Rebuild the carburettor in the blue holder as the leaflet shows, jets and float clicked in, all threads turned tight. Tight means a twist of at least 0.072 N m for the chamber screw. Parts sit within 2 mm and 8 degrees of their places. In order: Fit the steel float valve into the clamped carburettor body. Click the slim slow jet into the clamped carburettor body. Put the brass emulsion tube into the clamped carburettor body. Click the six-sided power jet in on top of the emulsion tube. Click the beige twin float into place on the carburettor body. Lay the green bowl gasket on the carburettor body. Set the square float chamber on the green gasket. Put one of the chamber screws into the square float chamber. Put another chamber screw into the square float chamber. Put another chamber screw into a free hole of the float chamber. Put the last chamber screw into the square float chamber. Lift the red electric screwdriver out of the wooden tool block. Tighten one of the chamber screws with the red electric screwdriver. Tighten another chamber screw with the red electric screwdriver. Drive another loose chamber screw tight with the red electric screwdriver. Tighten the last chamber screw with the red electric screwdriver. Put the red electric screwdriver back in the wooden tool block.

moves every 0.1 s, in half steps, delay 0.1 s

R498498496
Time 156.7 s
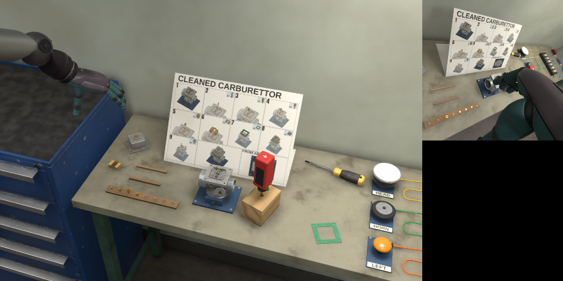C541 R428686497500600500591500542096t515488623i521606624m504606625r487607622l472604602e353590424

B501498502
B505493509
B510485518
B516477528
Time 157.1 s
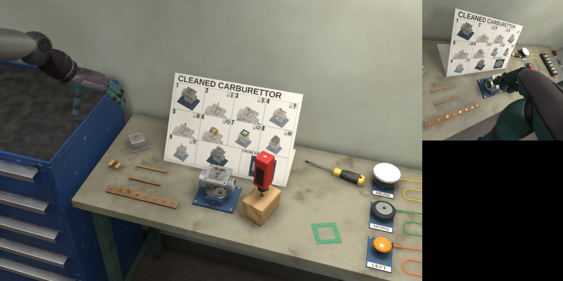C541 R427686498500600500590500544096t515488623i521606624m504606625r487607622l472604602e355590423

B521469536
B526463544
B530458552
B534453558
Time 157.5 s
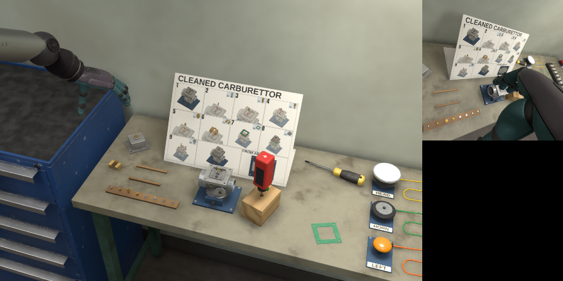C541 R431686500500600500584500554096t515488623i521606624m504606625r487607622l472604602e367590418

B537449564
B540445568
B542443572
B544441574
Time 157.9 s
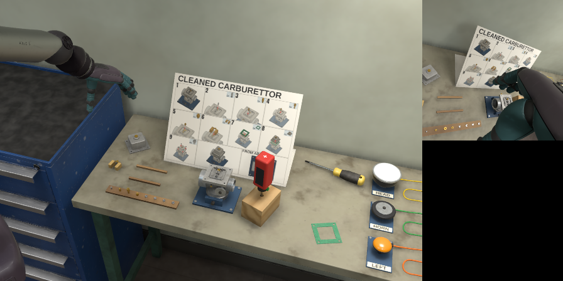C541 R434686506500600500572500569096t515488623i521606624m504606625r487607622l472604602e388590413

B545440575
B545440575
B544441573
B542444571
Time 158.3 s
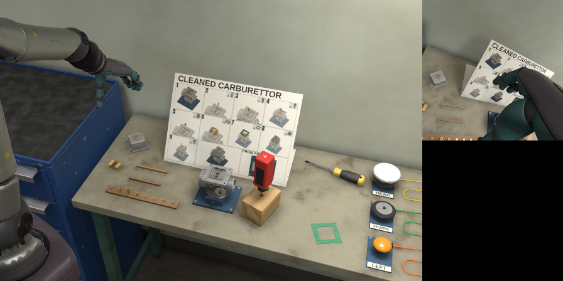C541 R438686513500600500556500583096t515488623i521606624m504606625r487607622l472604602e411590412

B539447567
B536451562
B532455556
B528460549
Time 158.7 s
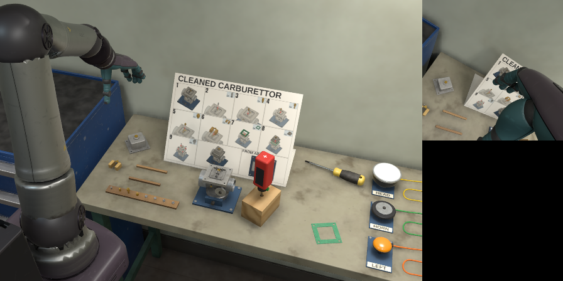C541 R439686519500600500540500592096t515488623i521606624m504606625r487607622l472604602e431590415

B524466542
B519473533
B513480524
B508487515
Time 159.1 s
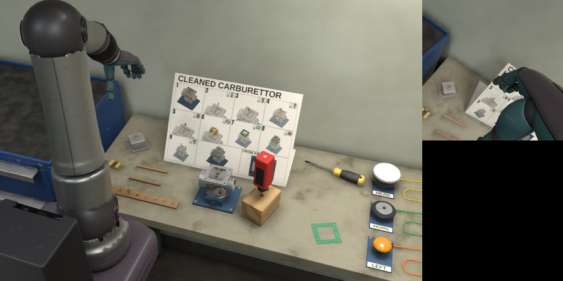C541 R439686523500600500531500595096t515488623i521606624m504606625r487607622l472604602e441590419

hold
hold
hold
hold
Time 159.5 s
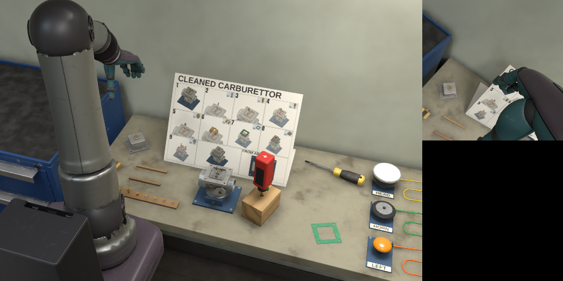C541 R438686523500600500530500595096t515488623i521606624m504606625r487607622l472604602e443590419

hold
hold
Rm500498500
Ri498500500m500481499r500489501l500498501
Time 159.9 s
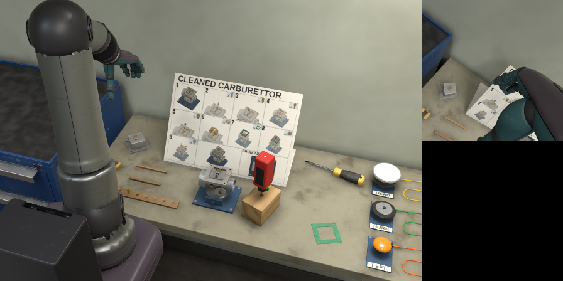C541 R439686523500600500530500595096t515488623i521606624m504606625r487607622l472604602e443590419

R501498496i496500500m500456485r500458494l502476507
Ri495500500m502446462r502437467l506446496
Rm502461457r503451448l507440468
Ri498500500m502484470l505463455
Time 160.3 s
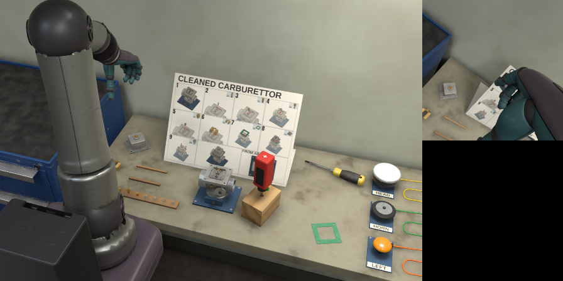C541 R438686523500600500530500595073t515488623i516604624m505547590r489542589l477548596e443590419

Rl501490466
Rm500499494
Rt500501500i500499500m500500496r500501495l500501494
R504504495t500512501i500489501
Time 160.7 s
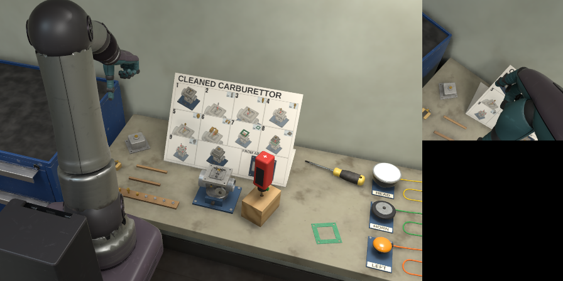C541 R438686523500600500530500595071t515488623i515605624m506544576r490540569l478538562e443590419

R504514491t500515501i500487501
R505526486t500513498i500485494
R506536482t500511492i500486486
R505546479503500500500t501512484i501487484
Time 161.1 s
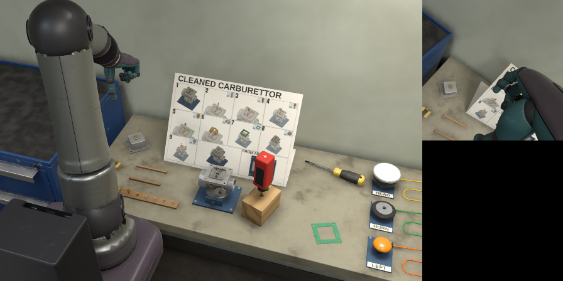C541 R439689522500600500530500595043t515506621i515584618m506544575r490540566l479539560e442591420

R508556476t501510485i501490489
R509564474t500511490i501490496
R510568473t500511496i501490499
R511570471503502500500t501512499i501488500
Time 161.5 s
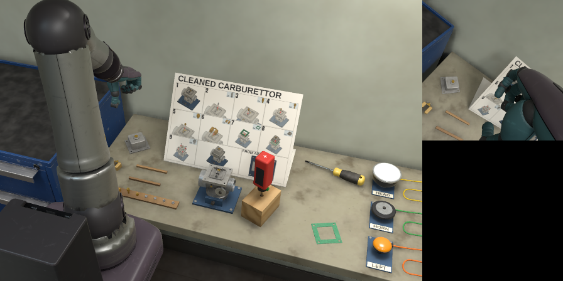C541 R440697519500600501530499595024t516519607i517572608m506544575r490540566l479539560e441591421

R510572470t501509500i500495500
R508572469i501495500
R508572469t500504500
R510572470t500496499i501496499m500500499
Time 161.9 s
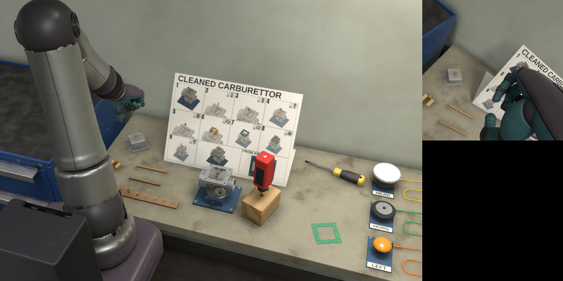C541 R441709515501600502531498595009t517530607i518563608m506544574r490540566l479539560e435593425

R510572470t500503497i501491496m500500497r500500497l501501498
R510572470503502500500t500500499i500498499m500499500r500500499l500501500
R510568470t501507498i501496498m500500499r500500499l500501499e332590531
R510564473t500501502i499505502m500500502r500500502l500500501e348596529
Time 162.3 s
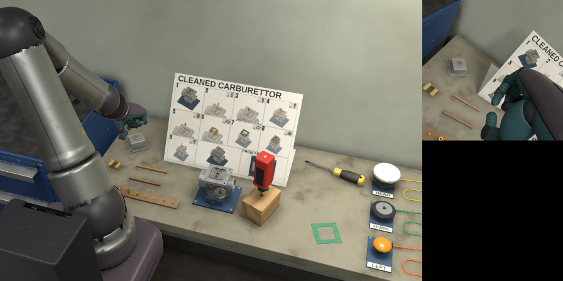C541 R442722510500600502531498595004t517531605i519558606m506543573r490540565l479539559e417599431

R512560474
R512558477503500500500r500500501
R511552478503500500500
R507538483
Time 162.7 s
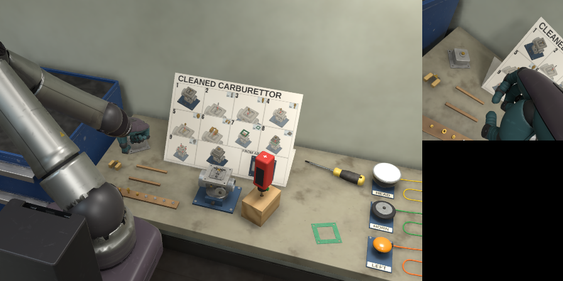C541 R444732506501600503531497595005t517532606i518562607m506543574r490540566l479539560e393617437

R505522489
hold
hold
hold
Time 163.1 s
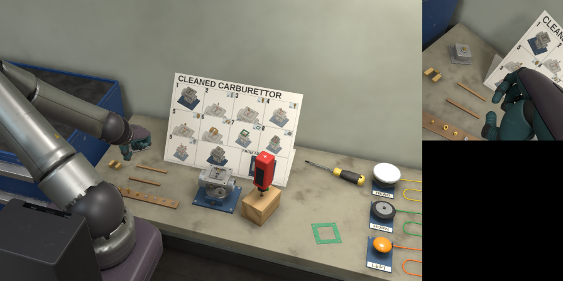C541 R444735505501600504531496595005t517532607i518562607m506543574r490540566l479539560e390622439

hold
hold
R500498497
R501498496
hold
R501498496
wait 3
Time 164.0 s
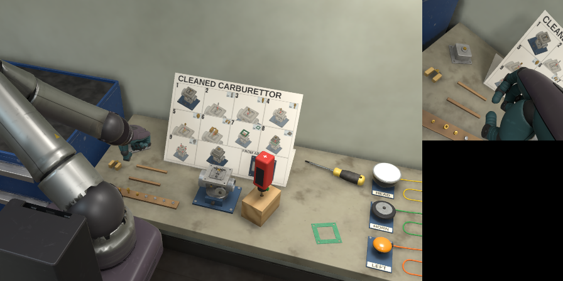C541 R444735505501600504531496595005t517532607i518562607m506543574r490540566l479539560e390621438

R493516500499496494500
R483536500499490492500
R466562503496480485500
R458580504497474480500e415618495
R449594505498470476500e407640485
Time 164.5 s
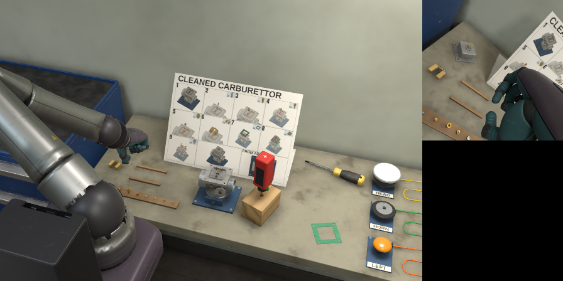C541 R442740505505600503527496596005t517532607i518562607m506543574r490540566l479539560e385627439

R448600504499468474500e410654471
R445602505500468476500e421654460
R448602504500468476500e434652452
R450592504501472478500e449638448
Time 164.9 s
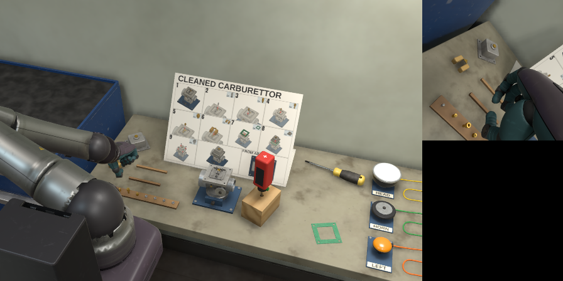C541 R433757506519598504507495600005t517532607i518562607m506543574r490540566l479539560e368656434

R458580504501476481500
R472552502501484488500
hold
hold
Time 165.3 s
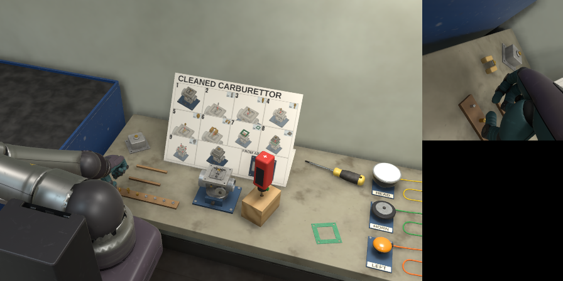C541 R427769507528596507494495600005t517532607i518562607m506543574r490540566l479539560e364670428

hold
R501500498
hold
R497508498501498498500
R490520497
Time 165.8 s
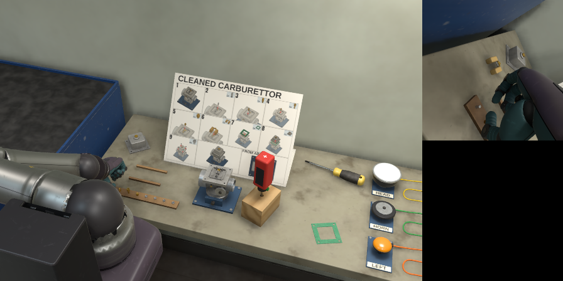C541 R426770507528596507493495600005t517532607i518562607m506543574r490540566l479539560e363671428

R485530497
R488530496
R492524497
hold
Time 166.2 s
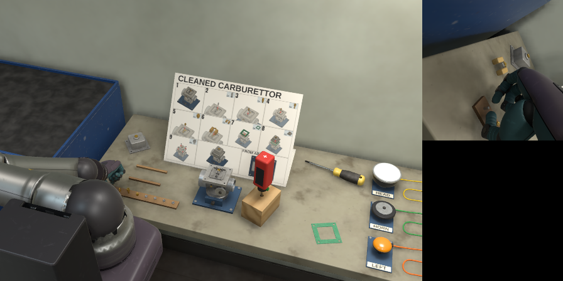C541 R424774507529595508492494600005t517532607i518562607m506543574r490540566l479539560e363676426

hold
hold
R500500500t501504501i500495501
R500498500
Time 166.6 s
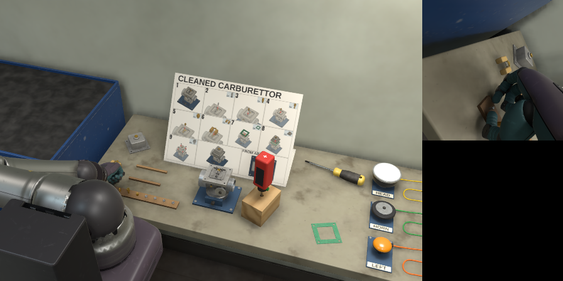C541 R424775507529595508493494600004t517533606i518561608m506543574r490540566l479539560e363676426

Ri501495500
Ri501495500
Rt500501500i500495500
R503502500t500501500i500495500
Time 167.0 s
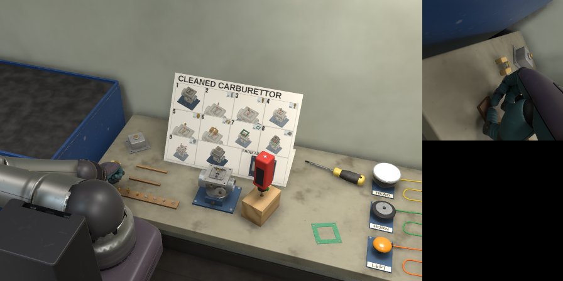C541 R424775507529595508493494600000t517537607i519555608m506543574r490540566l479539560e363675426

Rt500498500i500499500
Rt500500499i500498499m500500499r500500499l500500499
Ri500499499m500500497r500500497l500500497
R502500497t500502499i500498499
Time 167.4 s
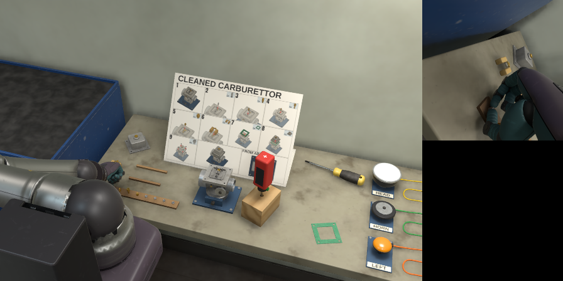C541 R424775507529595508493494600000t517536606i519553607m506543573r490540565l479539558e363676426

R502496497t501502499i500498500m500500497r500500497l500500497
R502490497
R507476497m500500497r500501498l500501499
R517460497502504501500
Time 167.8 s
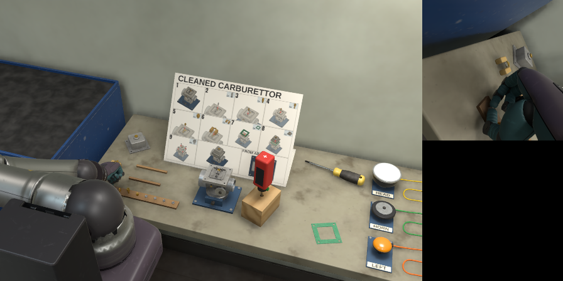C541 R424774507529595508492494600000t518536606i519553608m506543570r490540562l478540556e363675426

R550448496500510503500e510456524
R582444495500516503500e518460543
R615442495499522502500e531460567
R631444493500524503500e539460580
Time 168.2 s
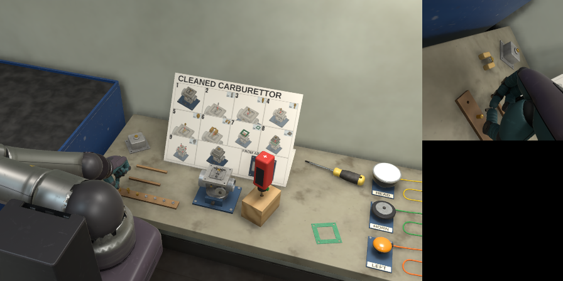C541 R434766507528596506499494600000t518537606i519553608m506543568r490541561l478540555e365668432

R642446492500526503500e549466590
R645448491500526503500e558470594
R645450491500528503500e565468594
R643450490500528503500e577466595
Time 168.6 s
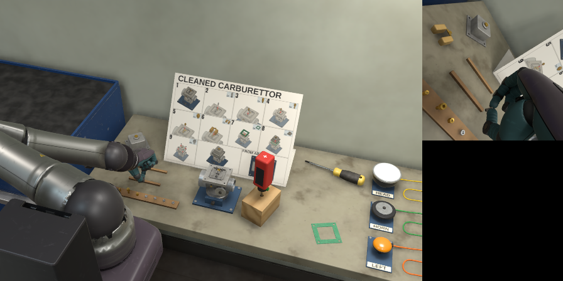C541 R457757506527596502514494599000t518537606i519553608m506543568r490541561l478540555e374663446

R645452491500528503500e581464593
R645454491500526503500e588466591
R646454490500526503500e600468587
R646456490500526503500e605468581
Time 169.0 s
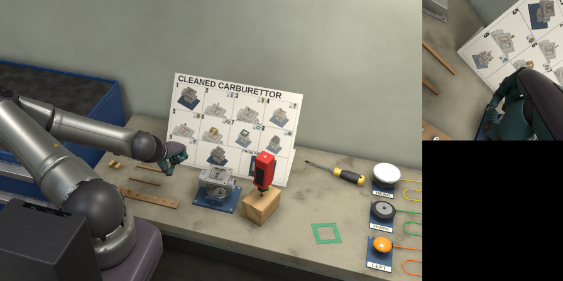C541 R476751504526597499527494596000t518537606i519553608m506543568r490541561l478540555e384658458

R646458490500526503500e609468574
R640462490500526503500e606474565
R622476492502522501500
R597492492502518501500
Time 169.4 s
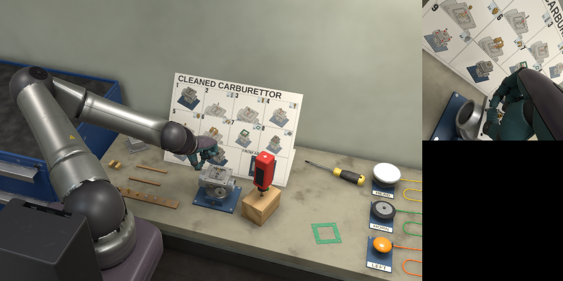C541 R502744503523597495542495591000t518537606i519553608m506543568r490541561l478540555e404653472

R562500493
Rt500502500i501498499l501500499
hold
hold
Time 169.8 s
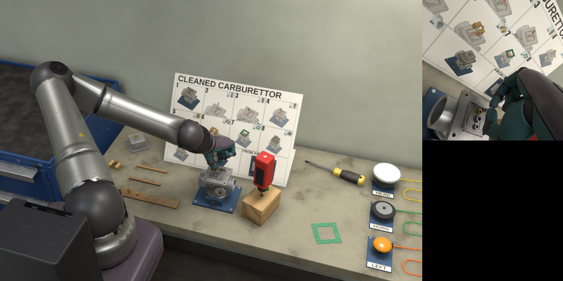C541 R509744502523597494546495589000t518537606i520553608m506543568r490541561l479540555e411653476

hold
R501502498
R504506498503500500500
R504512498504502498500
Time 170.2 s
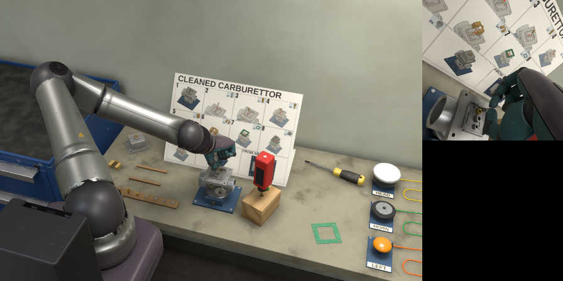C541 R509745502523597494546494589000t518537606i520553608m506543568r490541561l479540555e411653476

R504514498
R502514497
R500512497
R500510497
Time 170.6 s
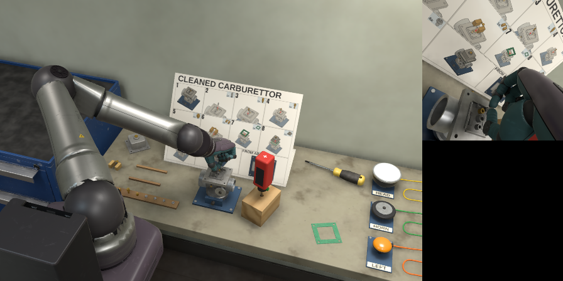C541 R510747502524597495547493588000t518537606i520553608m506543568r490541561l479540555e410656476

hold
R501504498
R501504498
R502504497
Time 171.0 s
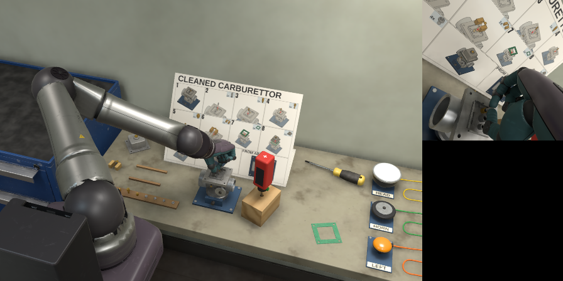C541 R509748503524597495547493588000t518537606i520553608m506543568r490541561l479540555e410657477

R502504497
hold
R501504498
hold
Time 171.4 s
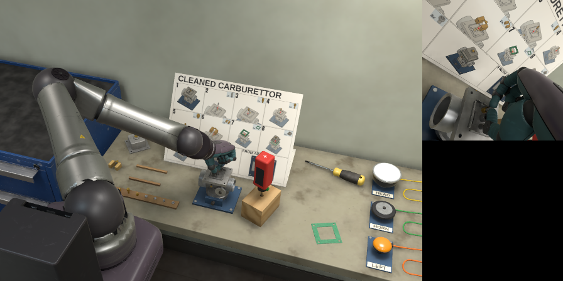C541 R510749502524597495547493588000t517537606i520553608m506543568r490541561l479540555e410658477

R501504498
hold
hold
hold
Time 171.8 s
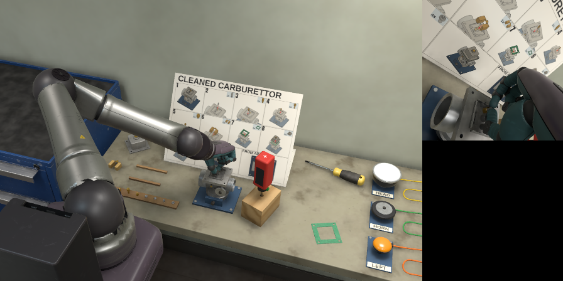C541 R509749503524597495547493588000t517537606i520553608m506543568r490541561l479540555e410658477

Rt500501500i500499500
Rt500499500i500501500
Rt500497500i500503500
Rt500495500i500505500
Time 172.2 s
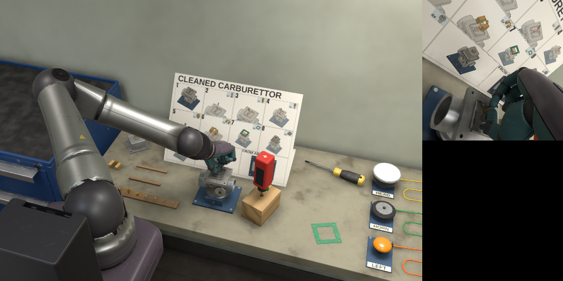C541 R509749503524597495547493588000t517536606i520554608m506543568r490541561l479540555e410658477

Rt500492502i499508500m500500502r500500502l500500502
Rt500493503m500500504
Rt501494501i499504500m500500504
Ri499501500m500500503r500500502l500500502
